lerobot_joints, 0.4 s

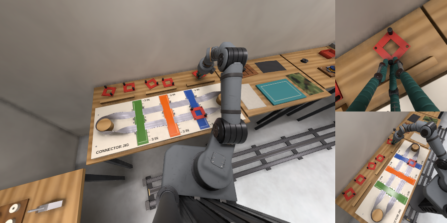R joints 24 -28 50 76 -10 35 144, 777 -23 13, 41 3 -91, 48 -86 19, 18. Torso joints 670. Base. Camera 9 175 671, 51 5 -86, 9 -100 0
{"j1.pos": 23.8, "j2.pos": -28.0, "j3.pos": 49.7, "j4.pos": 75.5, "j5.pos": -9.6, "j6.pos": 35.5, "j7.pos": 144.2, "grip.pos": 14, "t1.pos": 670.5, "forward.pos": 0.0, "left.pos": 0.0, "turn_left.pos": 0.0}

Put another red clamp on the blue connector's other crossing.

{"j1.pos": 31.0, "j2.pos": -34.4, "j3.pos": 37.6, "j4.pos": 84.5, "j5.pos": -2.0, "j6.pos": 39.8, "j7.pos": 124.1, "grip.pos": 0, "t1.pos": 670.6, "forward.pos": 0.0, "left.pos": 0.1, "turn_left.pos": 0.0}
